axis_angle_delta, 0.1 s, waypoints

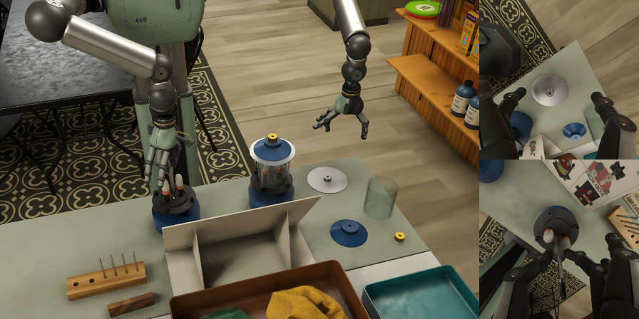R 473 -55 229, 5 -4 -100, 73 -68 6, 13, tips 0 -17 145, 23 79 145, 0 14 147, -23 78 145. L 377 560 159, 1 0 -100, 62 78 1, 106, tips 0 63 145, 23 -102 129, 0 -61 147, -23 -101 131. Base. Camera 1596 -135 1146, -75 20 -63, 27 96 -2

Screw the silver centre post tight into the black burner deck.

right position: 0.0 0.0 -0.9; rotation: -0.70 0.71 0.03 0.6; gripper: 0.1; thumb: 0.0 0.9 -0.3; index: 0.0 0.0 0.0; middle: 0.0 -1.3 -0.5; ring: 0.0 0.0 0.0
left position: 0.0 0.1 -0.1; rotation: -0.71 -0.21 -0.67 0.6; gripper: 10.6; thumb: 0.0 0.0 0.0; index: 0.0 0.0 0.0; middle: 0.0 0.1 0.0; ring: 0.0 -0.3 -0.3
base: 0.0 0.0 0.0
